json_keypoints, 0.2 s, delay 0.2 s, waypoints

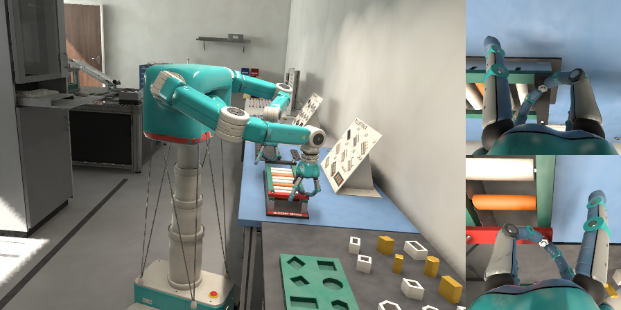R 559 -211 76, 0 0 -100, 88 -47 -1, 9, tips 0 -11 110, 83 0 119, 0 11 110, -82 0 119. L 334 152 75, 1 -1 -100, -88 47 -1, 9, tips 0 11 110, 81 0 120, 0 -11 110, -85 0 118. Base. Camera 697 -1468 559, -30 91 -27, 94 33 6
{"right": {"points": [559.2, -211.5, 196.2, 546.0, -204.4, 76.3, 571.4, -218.0, 76.2], "thumb": [0.0, -11.0, 110.5], "index": [82.9, 0.0, 118.6], "middle": [0.0, 11.2, 110.2], "ring": [-82.0, 0.0, 118.5]}, "left": {"points": [332.7, 152.4, 195.0, 320.8, 158.4, 74.9, 346.2, 144.9, 75.2], "thumb": [0.0, 11.0, 110.2], "index": [81.5, 0.0, 119.7], "middle": [0.0, -11.1, 110.2], "ring": [-85.0, 0.0, 117.6]}, "base": [0.0, 0.0, 0.000]}

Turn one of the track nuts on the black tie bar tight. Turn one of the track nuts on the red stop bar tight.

{"right": {"points": [559.6, -212.1, 196.0, 548.4, -197.2, 76.2, 569.5, -225.9, 75.9], "thumb": [0.0, -15.1, 110.8], "index": [86.1, 0.0, 116.8], "middle": [0.0, 14.9, 110.4], "ring": [-85.2, 0.0, 116.9]}, "left": {"points": [332.5, 151.5, 194.7, 322.9, 165.1, 74.6, 343.5, 137.0, 74.8], "thumb": [0.0, 14.3, 110.3], "index": [84.1, 0.0, 117.7], "middle": [0.0, -14.1, 109.6], "ring": [-85.2, 0.0, 117.6]}}
